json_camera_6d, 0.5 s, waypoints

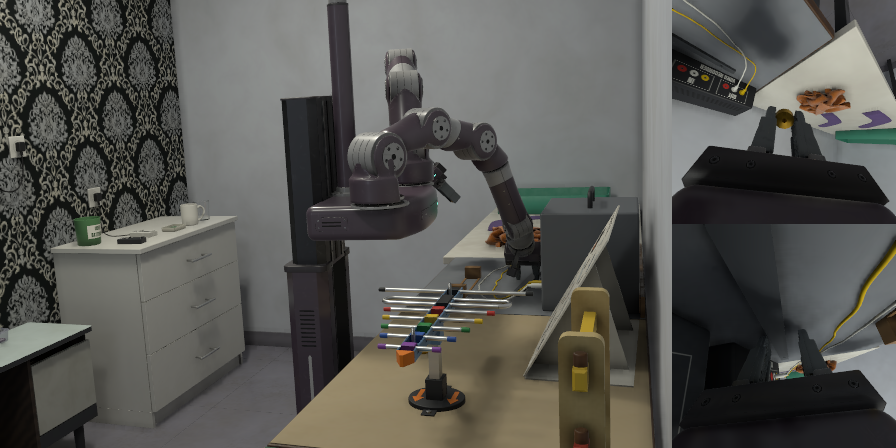R 536 140 2206, 29 62 73, -93 0 38, 40. L 367 -84 2472, 72 65 25, -21 -14 97, 24. Base. Camera 535, -6 -99 -16
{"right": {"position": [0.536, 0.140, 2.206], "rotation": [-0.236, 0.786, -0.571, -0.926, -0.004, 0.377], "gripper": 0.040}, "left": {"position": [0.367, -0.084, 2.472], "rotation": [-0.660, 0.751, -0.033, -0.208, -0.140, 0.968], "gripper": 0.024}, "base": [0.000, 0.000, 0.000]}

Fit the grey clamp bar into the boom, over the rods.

{"right": {"position": [0.532, 0.139, 2.205], "rotation": [-0.224, 0.786, -0.576, -0.933, -0.002, 0.361], "gripper": 0.000}, "left": {"position": [0.367, -0.084, 2.472], "rotation": [-0.660, 0.751, -0.034, -0.208, -0.140, 0.968], "gripper": 0.000}, "base": [0.000, 0.000, 0.000]}
